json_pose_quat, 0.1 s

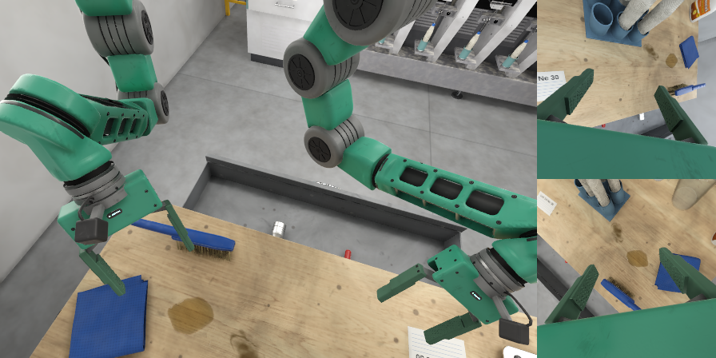R 363 13 436, 31 43 -84, 81 -59 0, 104. L 294 440 355, 44 -46 -77, -28 -89 37, 104. Base. Camera 432 209 868, -54 -14 -83, -30 95 3
{"right": {"position": [0.363, 0.013, 0.436], "rotation": [0.128, -0.856, -0.436, -0.247], "gripper": 0.104}, "left": {"position": [0.294, 0.440, 0.355], "rotation": [0.221, 0.937, -0.088, 0.258], "gripper": 0.104}, "base": [0.000, 0.000, 0.000]}

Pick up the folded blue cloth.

{}
